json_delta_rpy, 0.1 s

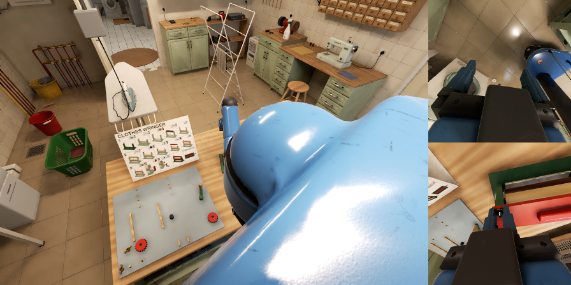R 425 -689 1046, 0 0 -100, -75 -66 0, 16. L 321 670 977, 0 0 -100, 0 -100 0, 94. Base. Head -55 47. Camera 76 -65 1767, 39 -56 -73, -82 -57 0

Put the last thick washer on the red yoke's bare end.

{"right": {"position": {"x": -0.1, "y": 0.0, "z": -1.2}, "grip": 0.09}}
